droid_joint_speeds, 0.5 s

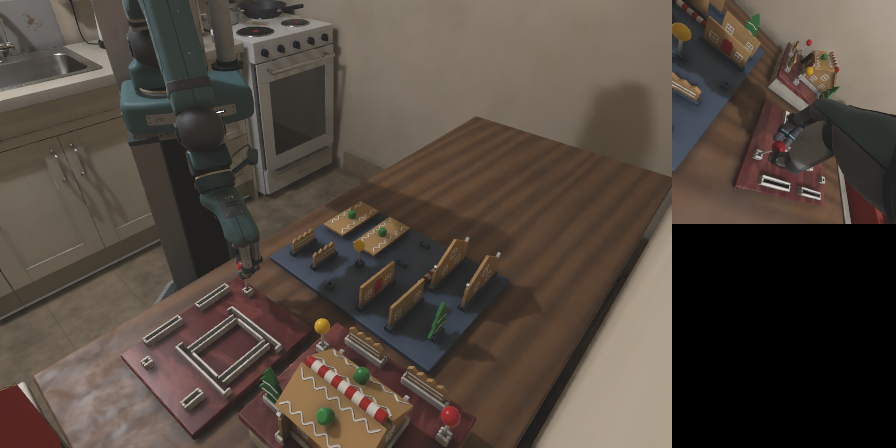R joints -6 36 112 -3 -7, 612 67 950, -2 -8 -100, 98 20 -4, 14, tips 16 32 124, 24 61 125, 6 61 125. Torso joints 706. Base. Camera 1179 22 1456, -74 29 -61, 36 93 0

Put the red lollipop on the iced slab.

[0.00, 0.03, -0.01, -0.02, 0.00, 1.00, 0.000, 0.000, 0.000, 0.000, 0.000, 0.000, 0.000, 0.000, 0.000, 0.000, 0.000, 0.000, 0.000]
